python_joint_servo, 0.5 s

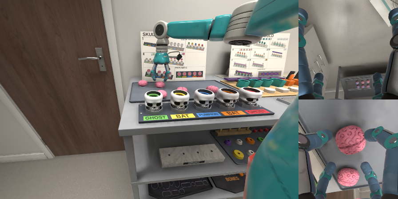R joints 52 65 -44 76 79 -92 -66, 512 -466 58, 0 0 -100, 12 99 0, 62, tips 0 -38 123, 38 0 123, 0 38 123, -38 0 123. L joints 91 88 -69 110 -69 99 -46, 396 370 265, 0 0 -100, 0 -100 0, 126, tips 0 73 123, 73 0 123, 0 -73 123, -73 0 123. Torso joints 474. Base. Head -41 29. Camera 145 -60 215, 66 -58 -48, -66 -75 0
right.servo_j([0.912, 1.140, -0.771, 1.320, 1.378, -1.612, -1.153])
right.gripper.move(0.062)
right.move_thumb(0.000, -0.038, 0.123)
right.move_index(0.038, 0.000, 0.123)
right.move_middle(0.000, 0.038, 0.123)
right.move_ring(-0.038, 0.000, 0.123)
left.servo_j([1.593, 1.542, -1.203, 1.917, -1.205, 1.719, -0.808])
left.gripper.move(0.126)
left.move_thumb(0.000, 0.073, 0.123)
left.move_index(0.073, 0.000, 0.123)
left.move_middle(0.000, -0.073, 0.123)
left.move_ring(-0.073, 0.000, 0.123)
torso.move(0.474)
base.move(0.000, 0.000, 0.000)
head.move(-0.722, 0.498)

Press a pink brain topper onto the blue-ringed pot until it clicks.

right.servo_j([0.864, 1.111, -0.784, 1.314, 1.349, -1.553, -1.152])
right.gripper.move(0.057)
right.move_thumb(0.000, -0.034, 0.123)
right.move_index(0.034, 0.000, 0.123)
right.move_middle(0.000, 0.033, 0.123)
right.move_ring(-0.034, 0.000, 0.123)
